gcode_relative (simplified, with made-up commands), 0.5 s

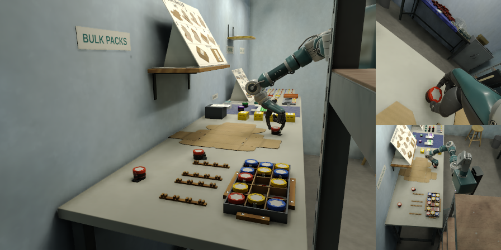R 157 -586 35, -2 0 -100, -97 25 2, 22, tips 15 20 124, 15 70 125, 7 44 67, -10 40 60, -21 40 54. Base. Camera 427 739 367, 11 -97 -23, -99 -11 -3

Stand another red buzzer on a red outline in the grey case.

G91 G1 X0.3 Y2.0 Z31.7 A0.0 B0.0 C0.0 S7.1
M100 (thumb) -0.1 -4.0 1.0
M100 (index) -0.5 2.4 0.8
M100 (middle) 0.0 1.1 -3.4
M100 (ring) -0.9 1.6 -1.8
M100 (little) -0.4 1.1 -1.7
